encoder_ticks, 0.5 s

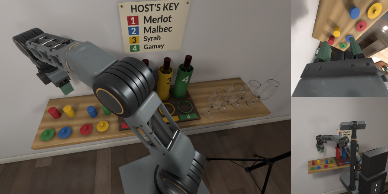R joints -36 29 68 -1 81 97, 489 311 194, 4 0 -100, -87 -50 -4, 54. Torso joints 369. Base. Camera 11 139 592, 59 -23 -77, -36 -93 0
1634,2382,2820,2034,2967,3150,54,369,0,0,2048

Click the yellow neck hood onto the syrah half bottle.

1599,2502,2805,2050,2888,3090,54,369,0,0,2048
